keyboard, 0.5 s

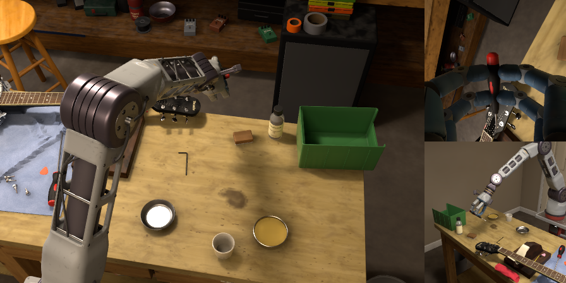R -8 974 981, 17 74 65, 28 59 -76, 9, tips 19 -13 130, 18 11 130, -18 9 131, -18 -11 131. Base. Camera 1194, -2 79 61, 100 2 0

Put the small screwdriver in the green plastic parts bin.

> d87 f17 s31 k24 e5 j14 x9
